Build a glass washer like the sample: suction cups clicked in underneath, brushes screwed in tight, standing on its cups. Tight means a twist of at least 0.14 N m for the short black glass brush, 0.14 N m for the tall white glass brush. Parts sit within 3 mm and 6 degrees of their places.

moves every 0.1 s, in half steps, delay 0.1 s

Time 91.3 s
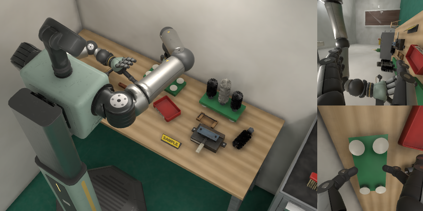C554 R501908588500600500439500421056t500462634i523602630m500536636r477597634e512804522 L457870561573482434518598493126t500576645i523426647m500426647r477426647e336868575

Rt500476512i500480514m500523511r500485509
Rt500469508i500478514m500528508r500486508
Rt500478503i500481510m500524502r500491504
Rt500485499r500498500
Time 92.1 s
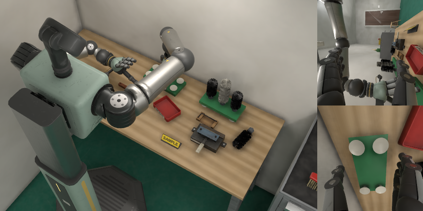C554 R501908588500600500439500421126t500425645i523574647m500574646r477574649e512804522 L457870561573482434518598493126t500576645i523426647m500426647r477426647e336868575

R499524498500498500500i500495500m500495500r500495498
R499530498t500503500i500496500m500496500
R499528498t500501500i500500499m500499500r500502499
R499526498t500508502i500497501m500496501r500498501
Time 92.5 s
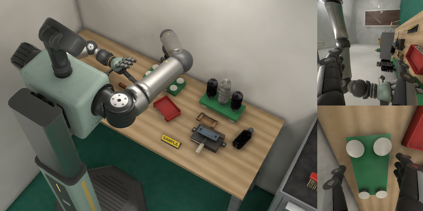C554 R501913589500600500440500420121t500430645i523568647m500568647r477569647e511806523 L457870561573482434518598493126t500576645i523426647m500426647r477426647e336868575

R500526497t500501500i500499500m500500499r500499500
R499522496t500506502i500496501m500497501r500496501
R500514497t500497498i500501499m500502499r500500499
R500506497
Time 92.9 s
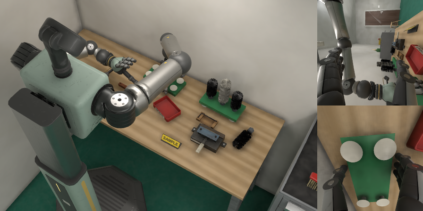C554 R501918588500600500440500420115t500433647i523566647m500566647r477567647e509810524 L457870561573482434518598493126t500576645i523426647m500426647r477426647e336868575

Rt500497498
Rm500501500r500501500
Rt500499500
Rt500502500i500498500m500498500r500498500
Rt500505500i500495500m500494500r500494500
Rt500509500i500492500m500491500r500491500
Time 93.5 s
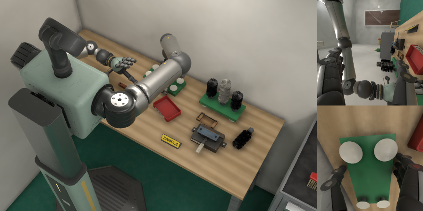C554 R501919588500600500440500420118t500432645i523567646m500567646r477567647e509811524 L457870561573482434518598493126t500576645i523426647m500426647r477426647e336868575

Rt500510500i500490500m500490500r500490500
Rt500509500i500489500m500490500r500490500
Rt500507500i500494500m500494500r500495500
Rt500508502i500494501m500494501r500494501
